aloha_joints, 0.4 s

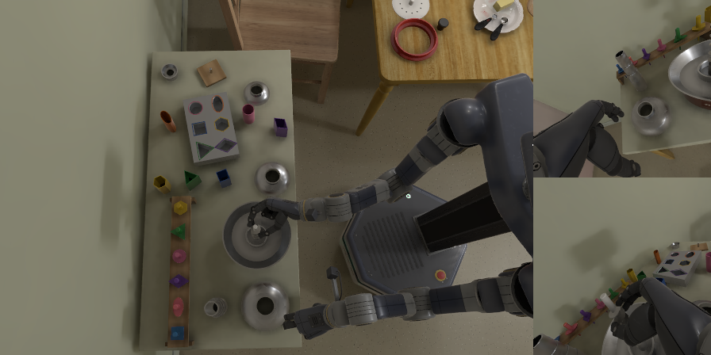R joints -23 26 10 100 147 63 -83, 634 -150 211, 81 36 -46, 41 -91 -1, 26, tips 15 25 125, 23 66 125, 6 66 125, -10 43 55, -22 42 51. L joints -8 42 -5 92 -4 -97 13, 579 114 160, 1 -3 -100, -100 -2 -1, 83, tips 15 2 124, 24 -97 126, 6 -95 125, -10 -40 66, -22 -39 60. Torso joints 523. Base. Camera 675 33 1499, -8 -24 -97, -95 31 1
[-0.140, 0.729, -0.084, 1.605, -0.068, -1.685, 0.221, 0.87, 0.015, 0.002, 0.124, 0.024, -0.097, 0.126, 0.006, -0.095, 0.125, -0.010, -0.040, 0.066, -0.022, -0.039, 0.060, -0.399, 0.450, 0.183, 1.752, 2.562, 1.093, -1.451, 0.27, 0.015, 0.025, 0.125, 0.023, 0.066, 0.125, 0.006, 0.066, 0.125, -0.010, 0.043, 0.055, -0.022, 0.042, 0.051, 0.523, 0.000, 0.000, 0.000]

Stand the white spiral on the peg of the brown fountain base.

[-0.143, 0.734, 0.008, 1.509, -0.015, -1.494, 0.367, 0.78, 0.015, -0.002, 0.125, 0.024, -0.093, 0.125, 0.006, -0.092, 0.125, -0.010, -0.040, 0.065, -0.021, -0.039, 0.060, -0.394, 0.379, 0.191, 1.890, 2.576, 1.164, -1.487, 0.64, 0.015, 0.006, 0.125, 0.023, 0.087, 0.125, 0.006, 0.087, 0.125, -0.010, 0.041, 0.060, -0.022, 0.040, 0.054, 0.523, 0.000, 0.000, 0.000]
